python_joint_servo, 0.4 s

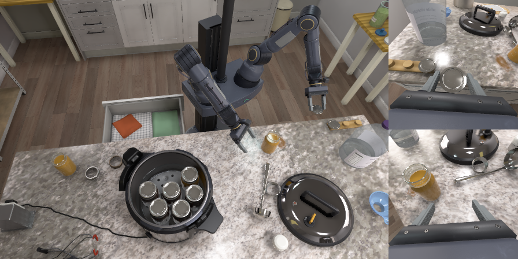R joints 17 22 17 129 10 -6 131, 472 -158 99, 59 32 -74, 47 -88 0, 92. L joints -4 28 -48 122 100 50 32, 476 321 93, 74 -32 -60, -40 -92 0, 64. Torso joints 584. Base. Camera 895 -718 1168, -49 28 -82, 50 87 -1
right.servo_j([0.299, 0.378, 0.290, 2.250, 0.177, -0.110, 2.284])
right.gripper.move(0.092)
left.servo_j([-0.070, 0.494, -0.835, 2.136, 1.745, 0.865, 0.557])
left.gripper.move(0.064)
torso.move(0.584)
base.move(0.000, 0.000, 0.000)

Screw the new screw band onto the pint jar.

right.servo_j([0.299, 0.379, 0.290, 2.249, 0.177, -0.110, 2.284])
left.servo_j([-0.142, 0.391, -0.835, 2.309, 1.756, 0.823, 0.432])
left.gripper.move(0.062)
